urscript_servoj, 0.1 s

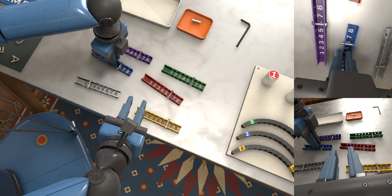R joints 4 -19 104 63 -52 104, 439 -87 106, 64 65 -41, 71 -70 -1, 23. L joints -17 7 87 0 -95 -40, 452 95 26, 0 0 -100, -84 -54 0, 10. Torso joints 767. Camera 346 -296 792, 17 29 -94, 90 -44 3
servoj([0.0716, -0.3353, 1.8148, 1.0929, -0.9010, 1.8221]) # right
rq_move(193) # right
servoj([-0.3040, 0.1294, 1.5122, 0.0033, -1.6518, -0.6960]) # left
rq_move(229) # left
set_torso([0.767])

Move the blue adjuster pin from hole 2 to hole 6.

servoj([0.1280, -0.3689, 1.8954, 1.0782, -0.9733, 1.8399]) # right
rq_move(145) # right
servoj([-0.3053, 0.1320, 1.6088, 0.0032, -1.7523, -0.6943]) # left
rq_move(147) # left
